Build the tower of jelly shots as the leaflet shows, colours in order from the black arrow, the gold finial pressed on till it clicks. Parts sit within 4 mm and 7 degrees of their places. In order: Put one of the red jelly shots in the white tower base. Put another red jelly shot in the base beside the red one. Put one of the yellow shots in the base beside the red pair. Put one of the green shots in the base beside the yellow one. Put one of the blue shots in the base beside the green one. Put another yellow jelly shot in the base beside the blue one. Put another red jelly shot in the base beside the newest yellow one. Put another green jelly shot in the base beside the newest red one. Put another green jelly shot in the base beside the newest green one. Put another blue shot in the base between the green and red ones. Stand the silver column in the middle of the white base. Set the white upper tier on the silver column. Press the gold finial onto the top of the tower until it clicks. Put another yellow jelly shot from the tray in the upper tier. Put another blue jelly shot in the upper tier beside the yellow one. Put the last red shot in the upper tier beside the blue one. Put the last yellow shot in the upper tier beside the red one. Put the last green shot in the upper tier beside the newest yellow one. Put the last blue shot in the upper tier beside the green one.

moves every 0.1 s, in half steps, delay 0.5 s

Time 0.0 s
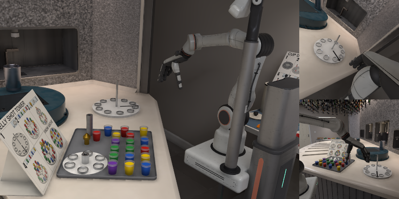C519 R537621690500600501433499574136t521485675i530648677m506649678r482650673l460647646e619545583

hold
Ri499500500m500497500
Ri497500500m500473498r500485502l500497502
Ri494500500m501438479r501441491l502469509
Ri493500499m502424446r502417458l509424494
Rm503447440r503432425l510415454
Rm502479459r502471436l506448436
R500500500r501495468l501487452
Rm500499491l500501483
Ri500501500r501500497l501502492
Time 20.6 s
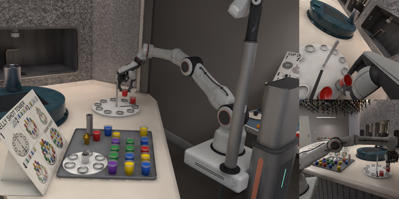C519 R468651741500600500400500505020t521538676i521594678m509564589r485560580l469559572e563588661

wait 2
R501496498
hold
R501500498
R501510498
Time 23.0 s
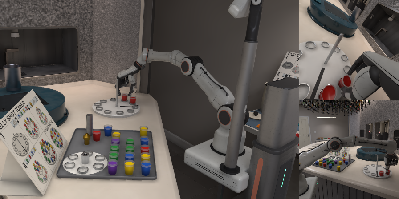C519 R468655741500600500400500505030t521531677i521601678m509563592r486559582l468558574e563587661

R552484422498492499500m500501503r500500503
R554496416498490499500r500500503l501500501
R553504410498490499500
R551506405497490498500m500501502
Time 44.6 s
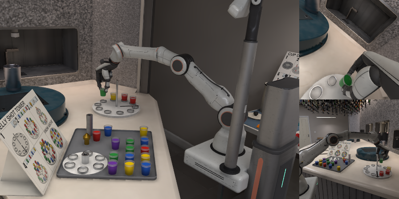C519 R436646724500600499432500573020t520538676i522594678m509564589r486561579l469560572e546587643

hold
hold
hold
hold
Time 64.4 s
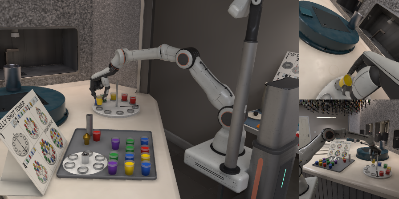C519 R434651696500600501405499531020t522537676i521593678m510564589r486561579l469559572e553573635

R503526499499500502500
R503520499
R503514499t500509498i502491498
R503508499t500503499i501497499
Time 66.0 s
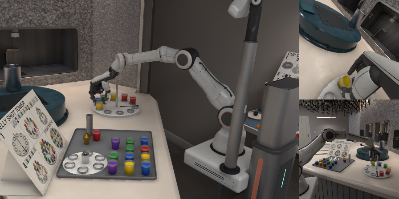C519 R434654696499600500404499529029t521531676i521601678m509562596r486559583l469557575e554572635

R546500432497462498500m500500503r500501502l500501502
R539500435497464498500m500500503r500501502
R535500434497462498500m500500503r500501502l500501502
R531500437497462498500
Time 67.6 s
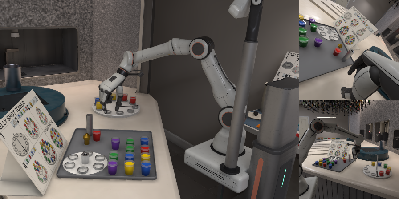C519 R458650642499600501429500429029t521531676i521602678m509561605r486557594l469556585e566557622

R477502414498464499500
R472502413498464499500
R469504414498466499500
R472508428498474499500
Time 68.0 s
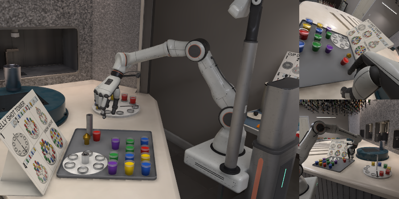C519 R456651627498600501452500412029t521531676i521602678m509561605r486557594l469556585e560560619

R480512447498482499500
R491510473499490502500
R498508492
hold
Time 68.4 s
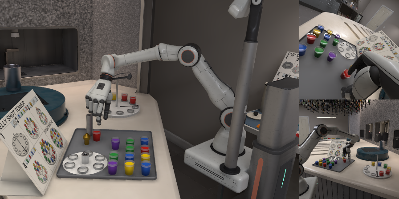C519 R449651607499600501477500403029t521531676i521602678m509561605r486557594l469556585e550567615

hold
hold
R503510499
R503524499
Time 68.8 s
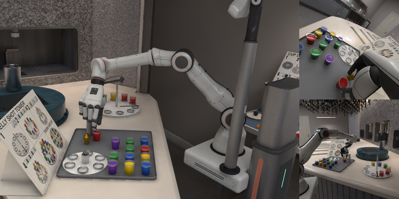C519 R446654600499600501487501401029t521531676i521602678m509561605r486557594l469556585e545571612

R503532499
R503528499t500502500i500497500
R504520500t500504500i500495500
R504512500
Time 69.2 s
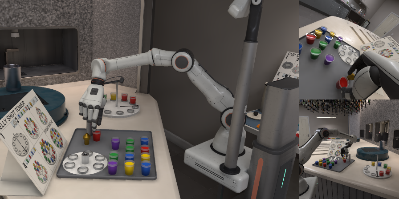C519 R446655600499600500486500401029t521531676i521602678m509561605r486557594l469556585e545572612

R503504499t500504500i500495500
R503500499i500495500
Rt500503500i500495500
Rt500499500i500499500
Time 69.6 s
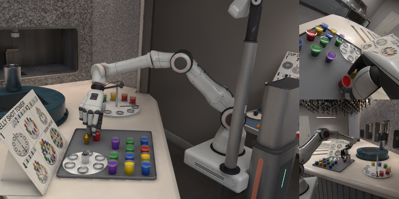C519 R446662600499600500486500401026t522533676i521600678m509561605r486557594l469556585e544573613

Rt500504499i501495499m500500499r500500499l501500499
Rt500509498i501491497m500500496r500500496l501501496
Rt501512498i502488497m500499495
R503494499m500500495r500500496l501501496
R502488501t501512498i501490498m500500495r500500496l501501497
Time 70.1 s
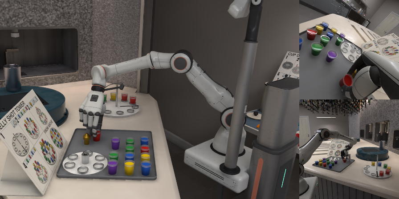C519 R446663600499600500486500401021t522536676i521596678m509561605r486557594l469556585e544573613

R503472502m500500496r500500496l501501497
R506456506500502500500m500500496r500501496l500501497
R512452529500510500500i501488497m500500496r500501496l500500497
R521456556500518500500m500500496r499501496l500501497
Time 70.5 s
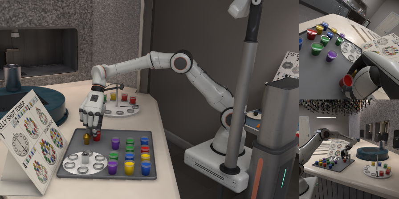C519 R446663600499600500486500401019t521537676i522594678m509561601r486557590l470556581e544573613

R528470579498526499500m500500496r499501496l500501497
R532480591498532499500
R530490595500534500500m500502498r500502498l500501498
R524492596503534499500
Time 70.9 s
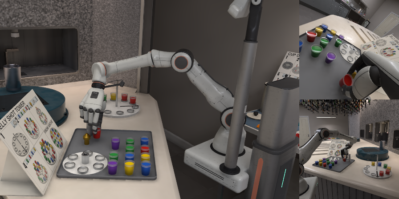C519 R446656601499600500485500401019t521538676i522594678m509561595r486558585l470558577e547570613

R520492591503536499500
R515492588500536500500m500501499r499502499
R510494585502536501500
R504494586503536499500
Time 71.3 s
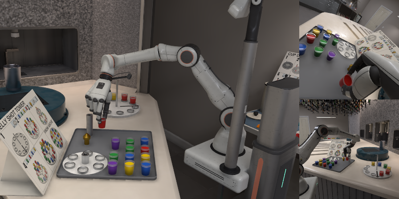C519 R452651619499600499464499407019t521538676i521594678m509562591r486559581l469559573e555564619

R499494587502534501500
R496494592502534501500
R491492596502536501500
R484492599502534501500
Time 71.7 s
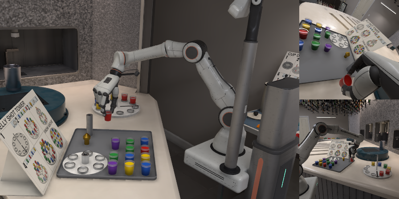C519 R455649640500600499440499420020t521538676i521594678m509564589r486561580l469560572e561561624

R478494598503530502500
R479498593503526502500
R483504572503520502500
R488512549503514502500
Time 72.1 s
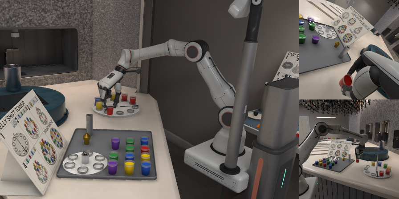C519 R454649660500600499420499439020t521538676i521594678m509564589r485561580l469560572e562563630

R494512525
R498508506
R501502498502500501500
hold
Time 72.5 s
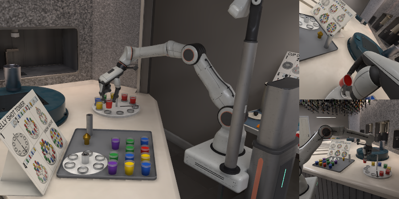C519 R450648681500600499409500458020t521538676i521594678m509564589r485561580l469560572e558570638

hold
hold
R501510498
R501524498
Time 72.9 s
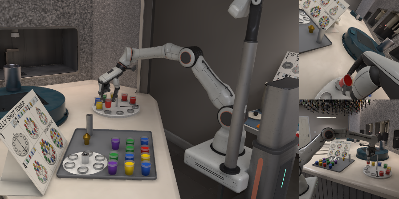C519 R448651685499600500407499462020t521538676i521594678m509564589r485561580l469560572e558572639

R503530499
R503526499
R503520499
R503516499t501508498i501492498
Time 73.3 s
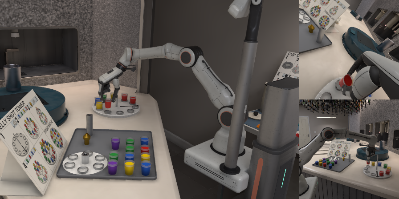C519 R448652685499600500407499462020t521538676i521594678m509564589r485561580l469560572e558572639

R503510499t500503499i500497499
Rt500499500i500501500
Rt500499500i500501500
Rt500498500i500502500
